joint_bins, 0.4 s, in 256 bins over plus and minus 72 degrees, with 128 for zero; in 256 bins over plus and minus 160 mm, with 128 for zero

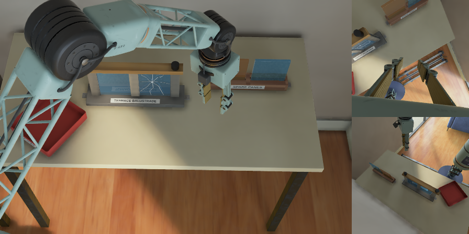R joints 50 36 93 -4 48 170, 553 -654 301, 1 -9 -100, -61 -79 6, 56. Torso joints 161. Camera -313 -532 1614, 52 0 -85, 2 -100 1

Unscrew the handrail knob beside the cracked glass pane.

117 134 118 130 136 127 81 128
